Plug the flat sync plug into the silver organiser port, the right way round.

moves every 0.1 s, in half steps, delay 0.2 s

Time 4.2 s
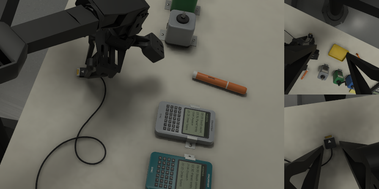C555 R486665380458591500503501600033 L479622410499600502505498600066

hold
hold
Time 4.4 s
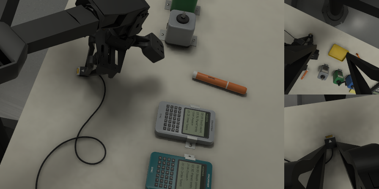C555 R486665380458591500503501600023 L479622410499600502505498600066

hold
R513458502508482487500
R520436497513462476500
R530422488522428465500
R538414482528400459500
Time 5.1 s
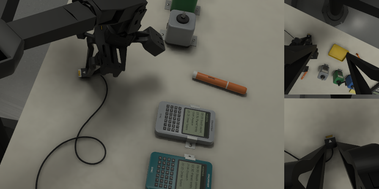C555 R488662377466594496478496597023 L479622410499600502505498600066

R547448465516370461500
R547450465511370464500
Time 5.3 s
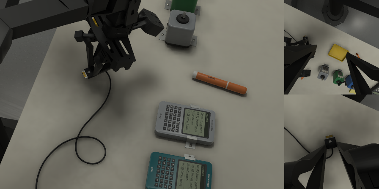C555 R491659375478597493444493583023 L479622410499600502505498600066

R547452465503370467500
R547452465498368469500
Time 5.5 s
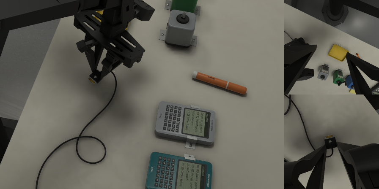C555 R494658371489599491417496556023 L479622410499600502505498600066

R546454467492368471500
R542456468488368472500
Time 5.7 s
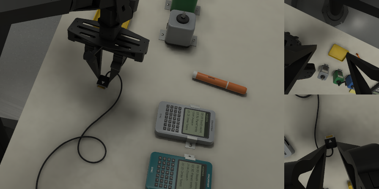C555 R497657368500599489402502521023 L479622410499600502505498600066

R541458471485370476500
R539458472481370477500
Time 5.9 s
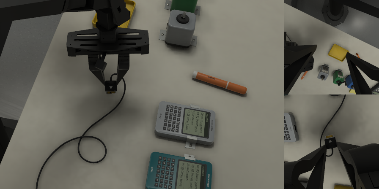C555 R500656365510599488402508482023 L479622410499600502505498600066

R538460474479380477500
R536464477480392479500
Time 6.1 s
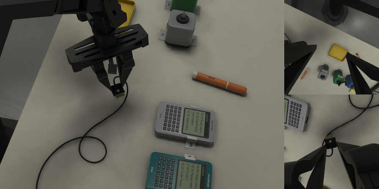C555 R502656362519597488417510446023 L479622410499600502505498600066

R534468482483408481500
R531474487486424484500
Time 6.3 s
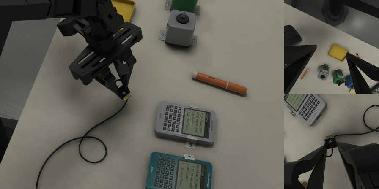C555 R504656360527596489441508420023 L479622410499600502505498600066

R526490489490446489500
R519504489494464494500
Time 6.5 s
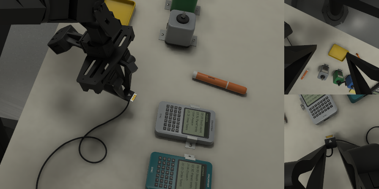C555 R506656358532594491465504406023 L479622410499600502505498600066

R514502493496482495500
hold
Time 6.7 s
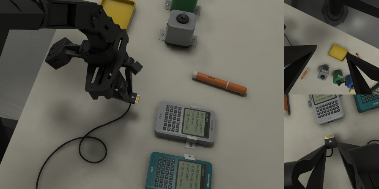C555 R508657357535593493479500402023 L479622410499600502505498600066

hold
hold
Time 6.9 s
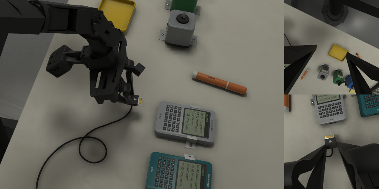C555 R508658356536593494484499401023 L479622410499600502505498600066

hold
hold
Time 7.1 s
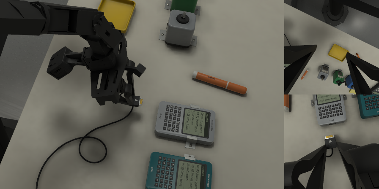C555 R509658356536593493484499401023 L479622410499600502505498600066

hold
R510494505504500499500
R517494507508502497500
R523498505508502499500
R530500502510504499500
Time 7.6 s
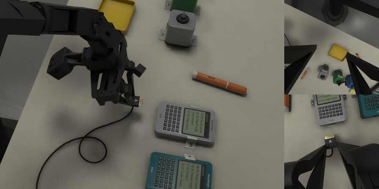C555 R509659356536593493485499401023 L479622410499600502505498600066

R531504498511504500500
R532508495511506500500
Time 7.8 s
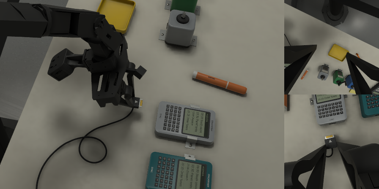C555 R510660356535594495484501401023 L479622410499600502505498600066

R532506495
R530502496508504499500
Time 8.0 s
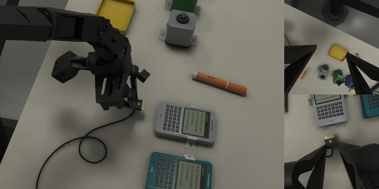C555 R511662355533594496483502402023 L479622410499600502505498600066

R528496501508502497500
R525494504
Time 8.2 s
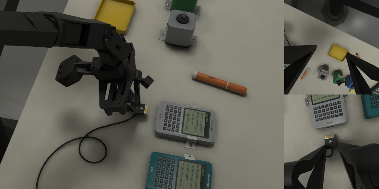C555 R513663354533594497481503402023 L479622410499600502505498600066

R521490505505502496500
hold
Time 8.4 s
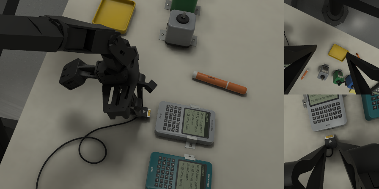C555 R514664353532595498481504402023 L479622410499600502505498600066

hold
hold
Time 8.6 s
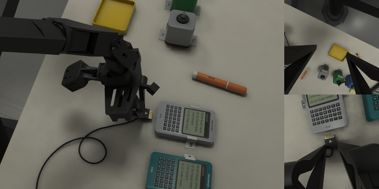C555 R515665353532595498480504402023 L479622410499600502505498600066

hold
hold
hold
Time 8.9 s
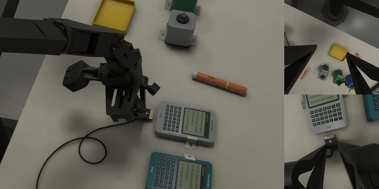C555 R515665353532595498480505402023 L479622410499600502505498600066

R511472502504500494500
R512464498504502492500
R515472495502502495500
R519480493501502497500
R521482495
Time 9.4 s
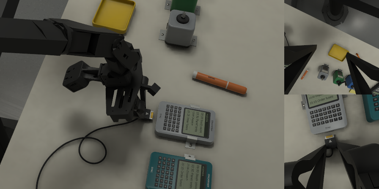C555 R515665353532595498480504402023 L479622410499600502505498600066

R524482496
hold
